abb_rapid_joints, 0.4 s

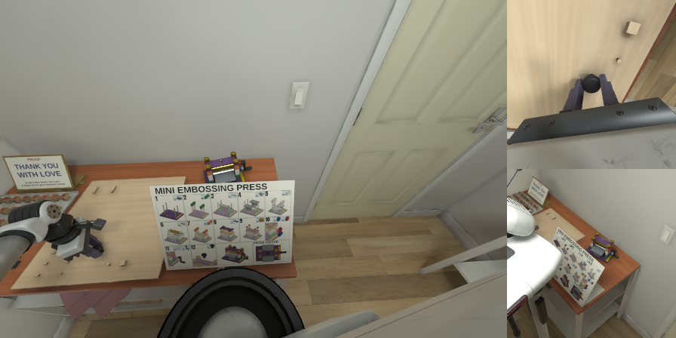R joints -95 92 102 89 88 78 82, 588 436 46, -1 0 -100, -97 -25 1, 30. Torso joints 681. Base. Head -15 46. Camera 248 -21 653, 67 -18 -72, -26 -97 0
MoveAbsJ [-94.9,91.8,102.3,88.8,87.7,78.1,82.1], vmax, fine, tool0;
g_MoveTo 29.6;
Set_torso [680.8];
Set_base [0.0,0.0,0.0];
Set_head [-15.1,46.0];

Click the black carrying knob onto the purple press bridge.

MoveAbsJ [-90.0,96.3,98.0,91.6,83.7,82.1,76.1], vmax, fine, tool0;
g_MoveTo 17.6;
Set_head [-15.0,46.0];
